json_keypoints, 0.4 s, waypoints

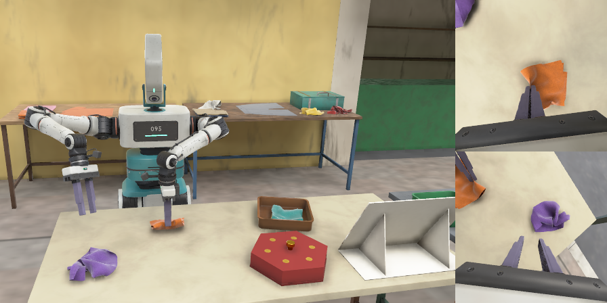R 564 -278 930, 40 14 -91, 71 -67 22, 39. L 536 15 845, 0 0 -100, -100 0 0, 3. Base. Camera 2008 -117 1606, -93 23 -30, 23 97 4
{"right": {"points": [515.9, -294.3, 1038.5, 543.1, -258.2, 923.4, 585.2, -297.6, 936.2]}, "left": {"points": [536.2, 14.7, 964.7, 525.0, 15.1, 844.7, 547.6, 15.2, 844.7]}, "base": [0.0, 0.0, 0.000]}

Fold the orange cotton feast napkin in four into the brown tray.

{"right": {"points": [515.9, -294.1, 1038.6, 543.1, -258.1, 923.5, 585.2, -297.5, 936.3]}, "left": {"points": [545.0, 14.7, 952.8, 526.6, 14.7, 832.7, 564.1, 14.9, 832.8]}}
